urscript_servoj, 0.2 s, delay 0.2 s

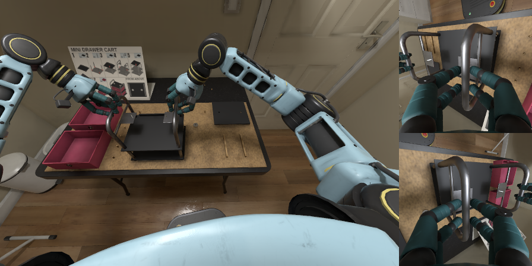R joints 70 30 -58 100 85 -83 -17, 490 0 262, 10 53 -85, 14 83 53, 13, tips 19 -14 131, 19 15 131, -19 15 131, -19 -14 131. L joints 69 47 -48 78 101 -101 -69, 526 222 259, -8 -52 -85, 16 84 -53, 12, tips 19 14 130, 19 -14 130, -19 -13 131, -19 14 130. Torso joints 652. Base. Camera 125 -13 602, 56 -11 -82, -19 -98 0
servoj([1.2303, 0.5197, -1.0042, 1.7436, 1.4829, -1.4500, -0.2897]) # right
rq_move(226) # right
set_thumb([0.019, -0.014, 0.131]) # right
set_index([0.019, 0.015, 0.131]) # right
set_middle([-0.019, 0.015, 0.131]) # right
set_ring([-0.019, -0.014, 0.131]) # right
servoj([1.2072, 0.8142, -0.8454, 1.3666, 1.7605, -1.7714, -1.1994]) # left
rq_move(228) # left
set_thumb([0.019, 0.014, 0.130]) # left
set_index([0.019, -0.014, 0.130]) # left
set_middle([-0.019, -0.013, 0.131]) # left
set_ring([-0.019, 0.014, 0.130]) # left
set_torso([0.652])
set_base([0.000, 0.000, 0.0000])

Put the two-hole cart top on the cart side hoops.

servoj([1.2311, 0.5208, -1.0032, 1.7452, 1.4838, -1.4510, -0.2891]) # right
rq_move(162) # right
set_thumb([0.019, -0.028, 0.131]) # right
set_index([0.019, 0.029, 0.131]) # right
set_middle([-0.019, 0.028, 0.131]) # right
set_ring([-0.019, -0.029, 0.131]) # right
servoj([1.2073, 0.8150, -0.8450, 1.3674, 1.7608, -1.7719, -1.1989]) # left
rq_move(163) # left
set_thumb([0.019, 0.028, 0.131]) # left
set_index([0.019, -0.028, 0.131]) # left
set_middle([-0.019, -0.029, 0.131]) # left
set_ring([-0.019, 0.028, 0.130]) # left
